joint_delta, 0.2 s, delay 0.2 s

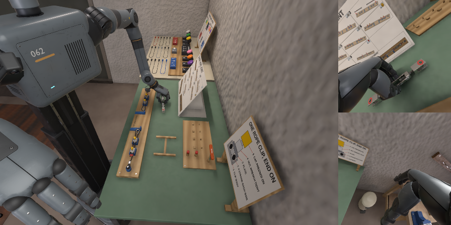R joints 26 51 8 138 55 -115 40, 477 -282 532, 0 0 -100, 100 0 0, 96, tips 17 -13 122, 29 106 123, 6 107 125, -18 107 121. L joints -36 82 -45 90 -62 -28 165, 197 521 23, 0 0 -100, -87 -50 0, 16, tips 17 -30 123, 25 -62 125, 6 -61 124, -13 -40 59. Torso joints 864. Base. Camera 671 -299 794, -34 65 -68, 88 47 2

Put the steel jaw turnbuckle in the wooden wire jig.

R504501501499503497501500 L423555527642577418415485t502483494i499509497m500510496r500499498 T498 B500500500
